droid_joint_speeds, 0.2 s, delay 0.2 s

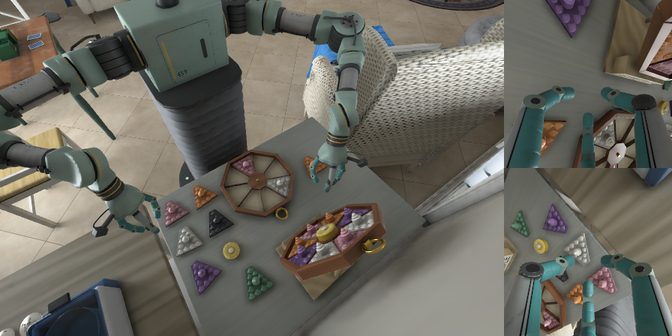R joints 113 74 -124 125 -126 70 21, 452 -351 133, 36 9 -93, -89 -24 -38, 46, tips 0 -31 146, 26 15 146, -27 16 147. L joints 90 41 -109 88 -106 52 -7, 620 187 76, 34 -31 -89, 66 -60 46, 46, tips 0 31 147, 27 -15 146, -27 -16 147. Torso joints 360. Base. Camera 792 -199 763, -45 26 -85, 55 83 -3

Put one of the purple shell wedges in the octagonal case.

[0.01, 0.00, 0.00, 0.00, 0.00, 0.01, 0.00, 0.67, 0.000, 0.000, 0.000, 0.000, 0.000, 0.000, 0.000, 0.000, 0.000, -0.15, -0.57, 0.06, -1.19, -0.07, 0.05, 0.51, 0.68, 0.000, 0.000, 0.000, 0.000, 0.000, 0.000, 0.000, 0.000, 0.000, -0.002, 0.000, 0.000, 0.00]
